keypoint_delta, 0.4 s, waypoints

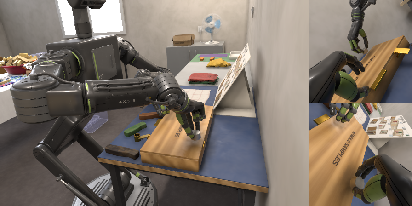R 95 355 605, 27 96 -3, 38 -8 92, 24, tips 15 27 124, 24 64 125, 6 69 125, -10 43 56, -22 42 51. L 3 367 794, 29 84 -46, -41 54 74, 34, tips 15 -23 124, 24 -71 125, 6 -72 126, -10 -40 66, -21 -39 59. Base. Camera 446, -3 37 93, 100 9 0

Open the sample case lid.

R396502509513499536481501514t501516496i499493498m500491497r500500500l501500500 L452534478518487480513484493t500500500m500501499r500500499l500500500 B500500500
